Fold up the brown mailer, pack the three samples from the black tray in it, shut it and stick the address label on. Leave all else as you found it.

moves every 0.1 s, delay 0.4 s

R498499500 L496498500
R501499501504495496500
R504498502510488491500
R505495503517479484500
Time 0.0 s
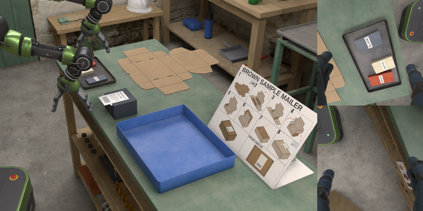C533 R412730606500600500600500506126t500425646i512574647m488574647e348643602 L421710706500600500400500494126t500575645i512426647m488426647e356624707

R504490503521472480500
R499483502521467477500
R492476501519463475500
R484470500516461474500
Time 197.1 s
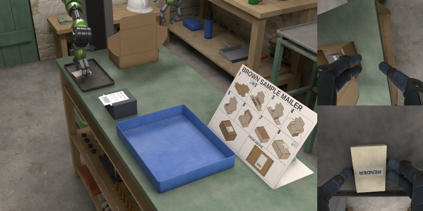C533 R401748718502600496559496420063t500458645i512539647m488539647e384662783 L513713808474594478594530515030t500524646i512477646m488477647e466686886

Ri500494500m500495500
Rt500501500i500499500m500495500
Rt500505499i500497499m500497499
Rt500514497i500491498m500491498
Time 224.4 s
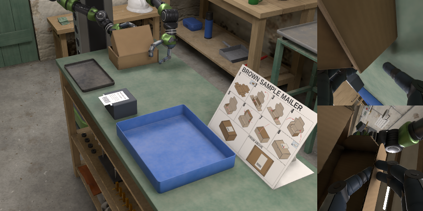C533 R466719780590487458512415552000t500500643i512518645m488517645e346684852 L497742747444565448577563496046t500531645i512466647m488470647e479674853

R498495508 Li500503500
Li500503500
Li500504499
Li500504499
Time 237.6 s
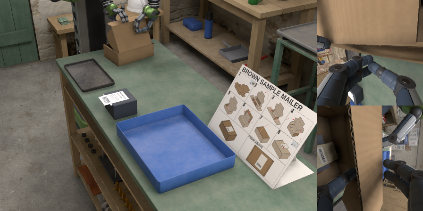C533 R452707776559541430526409469046t500468646i512531647m488531647e350685850 L472711769441572465569568524000t500505643i512497646m488497646e469681865

R494508509501499501500i500495499m500495499 L494501508
Ri500493499m500493499
Ri500491499m500491499 L497500504
R499504502501500501500i500490500m500490499
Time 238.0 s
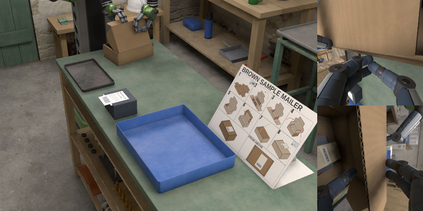C533 R450708778558541430526409468050t500468646i512535647m488535647e348685851 L471712772442573463568568527000t500505643i512497646m488497646e468682867

Ri500491500m500490499
Ri500491500m500491499
Rm500491499
hold
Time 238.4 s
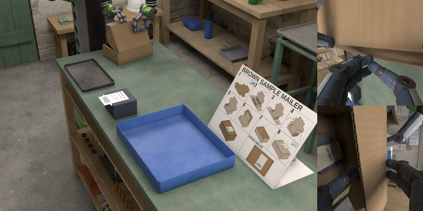C533 R449709780559541430526409468049t500468646i512534646m488535647e345684852 L469712774443573463568567528000t500505643i512497646m488497646e467682869

hold
L501500499
hold
L501501499
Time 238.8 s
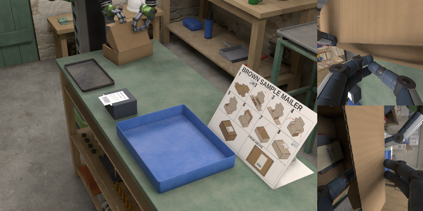C533 R449709780559541430526409468046t500468646i512531647m488531646e345684852 L469712774443573463568567528000t500505643i512497646m488497646e467682869

Ri500497500m500495500
Rm500497500 L500500500
Ri500499500m500499500
R499499501i500501500m500501500
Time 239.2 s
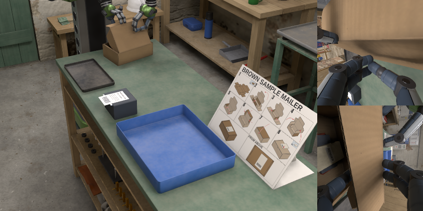C533 R449709780559541430526409468043t500468646i512528646m488529646e345684852 L469712773443573463568567528000t500505643i512497646m488497646e467682869

R498500503i500503500 L497498504500499500500
R494503507500498500500i500504500m500504501 L492495513501496499500
R490508512499496499500 L487492521501493499500
R489510513498496499500m500504500 L486495521502493499500
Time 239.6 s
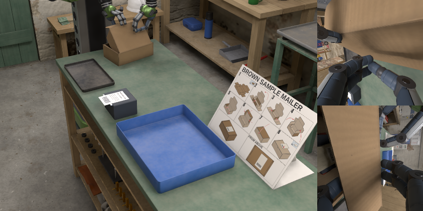C533 R449710780558542431527409467041t500468646i512526646m488526646e346685852 L470712773443573463568567528000t500505643i512497646m488497646e467682869

R490511513i500501500 L488501517502494499500
R492511510498499498500 L490506512502496499500
R493512509 L493509510501496499500
R494513508 L493509509501496500500
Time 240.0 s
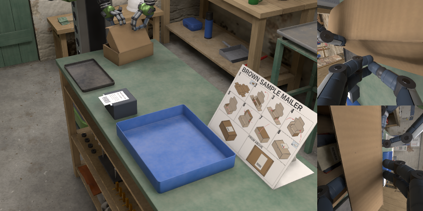C533 R447712782560542432528409469045t500468646i512530646m488530647e344684853 L467711777446574461567567532000t500505643i512497646m488497646e466683872

R495512508499500499500m500499500 L493509509501497500500
R495512507498500499500 L494508509501497499500
R494510508 L495507507501498499500
R490508514499500499500 L497505505501498499500
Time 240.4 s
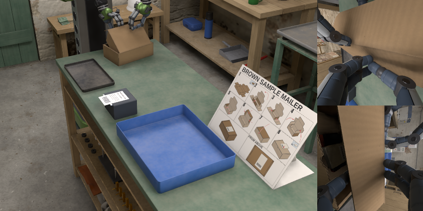C533 R445715785562539432527408471046t500468646i512531646m488532646e338682855 L464712781449575459566565537000t500505643i512497646m488497646e464685877

R485505520
R481503525
R480500526500498500500 L499500501
R482495521500492500500
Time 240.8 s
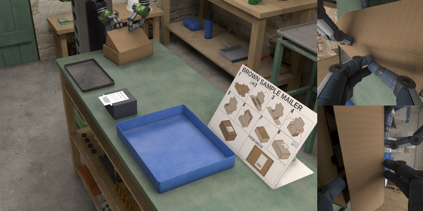C533 R443719787562538431526407472046t500468646i512531646m488532646e334681856 L462715783451576458565564540000t500505643i512497646m488497646e463685881

R486488514500485500500
R492483505500479500500
R498478498500476500500 Li500501500
R503476492500475500500
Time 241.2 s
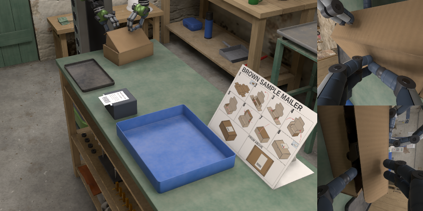C533 R437720795563538432526407472046t500468646i512531646m488531646e326678856 L462716783451577458565564541000t500505643i512496646m488497646e463685881

R506475488500477499500
R508480487499484499500
R509486488499491499500
R506493493
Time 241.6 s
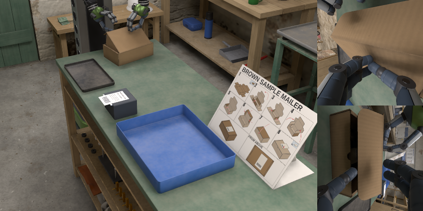C533 R435715797577538448532408479046t500468646i512531646m488531646e323675865 L462716783451577458565564541000t500505643i512497646m488497646e463685881

hold
hold
hold
hold
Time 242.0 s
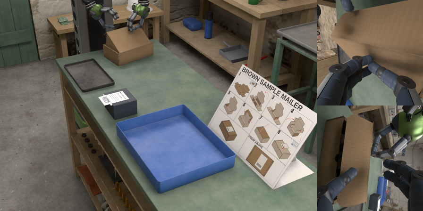C533 R438709793585537462534407485046t500468646i512531646m488531646e333677871 L462716783451577458565564541000t500505643i512497646m488497646e463685881

hold
L499500502
hold
hold
L499499502
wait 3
R500508500
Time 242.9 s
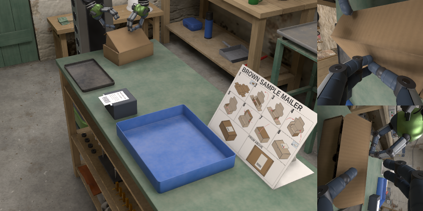C533 R438708792585537463534407485046t500468646i512531646m488531646e335678870 L462716784451577458565564541000t500505643i512497646m488497646e463685881

R501517499
R503520496500500501500
R505518494501500502500
R507514492501500503500
R508513491501500503500
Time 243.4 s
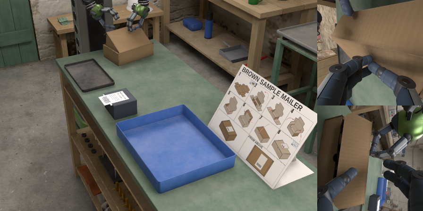C533 R438710792585537463534407485046t500468646i512531646m488531646e335678870 L462716784451577458565564541000t500505643i512497646m488497646e462685881

R509510490502500504500 Lm500501500
R510508489502500504500t500498500
R510505489502500504500
R509503490501500504500
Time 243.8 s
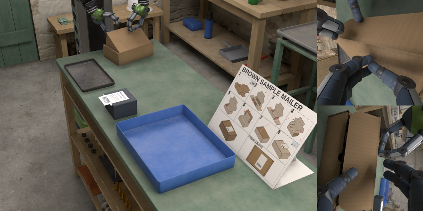C533 R440716790584539463536408484045t500469645i512531646m488531646e337679868 L462716784451577458565564541000t500505643i512497646m488497646e462685881

R506501493t500498500
hold
hold
R500500501t500499501
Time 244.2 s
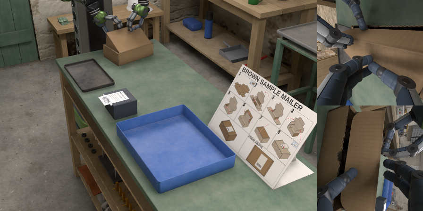C533 R443719786582544464540410482045t500469645i512531646m488531646e342682864 L462716784451577458565564541000t500505643i512497646m488498646e462685881

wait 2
R501503498500498500500 L500502500500497500500
R501506496500496500500 L501503499501494500500
R501508496 L500505500
R501508498501497501500 L499505502m500500499
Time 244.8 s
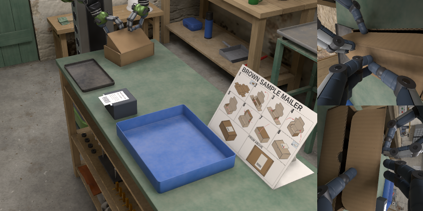C533 R444719785581545464542411482046t500467646i512531646m488531646e344683861 L462716784451577458565564541000t500505643i512497646m488498646e462685881

R501508500501499502500 L498505503
R500507501501500503500 L497505504500499499500
R500506502501500503500 L497505504
R499504503501500503500 L497505504501500499500
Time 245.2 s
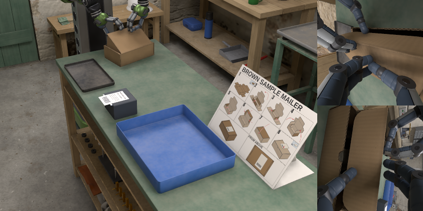C533 R444720784582546467542411483046t500467646i512531646m488531646e345683861 L462717783453577457563564544000t500505643i512497646m488498646e462685882

R498503503t500501499 L497506504
R498503503 L497506504501500499500
R498502503 L497505504
hold
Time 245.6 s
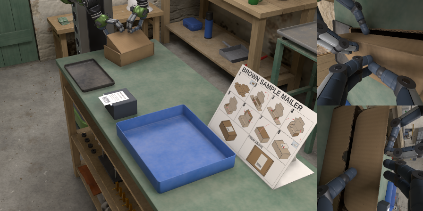C533 R444723784581549468545413482047t500467646i512531646m488531646e346684860 L461718784454577456563563545000t500505643i512497646m488497646e462686883

Rt500502500
hold
Rt500503500
hold
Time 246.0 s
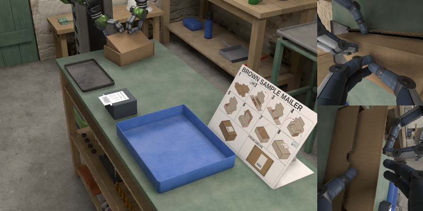C533 R444724785580550468547414481047t500467645i512531646m488531646e346683860 L461720785455578457564562546000t500505643i512496646m488497646e462686884

R498498502 L499501501
R493497506 L498502503
R489494509 L497505504
R486490509 L496507505501500500500
R485487507t500499500 L495510505501500499500
R486485504 L495512505502500499500
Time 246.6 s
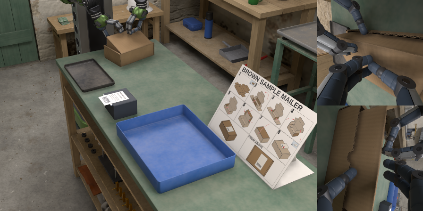C533 R443724785580550468547414481046t500468645i512531646m488531646e346683860 L460721785455578457564562546000t500505643i512497646m488497646e462686884

R487485502 L496514505
R488484501 L497515504501499499500
R488484501 L498515504501499499500t500498500i500503499m500502500
R487483501 L498514504501500498500m500503499
